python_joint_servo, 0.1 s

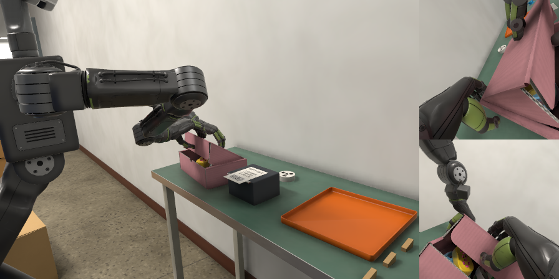R joints 87 14 -124 114 -7 -90 120, 504 21 137, 67 12 -74, 72 14 68, 36, tips 14 22 124, 21 74 125, 4 73 125, -12 70 122, -27 72 109. L joints 80 33 -104 71 104 -23 -21, 621 113 52, 12 -13 -98, -67 72 -18, 50, tips 15 -14 124, 20 -80 126, 4 -79 125, -12 -80 122, -28 -82 109. Torso joints 409. Base. Camera 28 -983 435, 45 85 -26, 87 -49 -8
right.servo_j([1.524, 0.238, -2.161, 1.991, -0.115, -1.568, 2.095])
right.gripper.move(0.036)
right.move_thumb(0.014, 0.022, 0.124)
right.move_index(0.021, 0.074, 0.125)
right.move_middle(0.004, 0.073, 0.125)
right.move_ring(-0.012, 0.070, 0.122)
right.move_little(-0.027, 0.072, 0.109)
left.servo_j([1.391, 0.583, -1.810, 1.232, 1.815, -0.393, -0.362])
left.gripper.move(0.050)
left.move_thumb(0.015, -0.014, 0.124)
left.move_index(0.020, -0.080, 0.126)
left.move_middle(0.004, -0.079, 0.125)
left.move_ring(-0.012, -0.080, 0.122)
left.move_little(-0.028, -0.082, 0.109)
torso.move(0.409)
base.move(0.000, 0.000, 0.000)

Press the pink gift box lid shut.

right.servo_j([1.389, 0.215, -2.186, 1.918, -0.334, -1.666, 2.100])
right.gripper.move(0.038)
right.move_thumb(0.015, 0.021, 0.124)
right.move_index(0.021, 0.075, 0.125)
right.move_middle(0.004, 0.073, 0.124)
right.move_ring(-0.013, 0.070, 0.122)
left.servo_j([1.391, 0.584, -1.809, 1.232, 1.817, -0.395, -0.365])
left.gripper.move(0.049)
left.move_thumb(0.015, -0.015, 0.124)
left.move_index(0.021, -0.078, 0.125)
left.move_middle(0.004, -0.078, 0.125)
left.move_little(-0.027, -0.082, 0.109)
base.move(0.000, 0.000, -0.001)
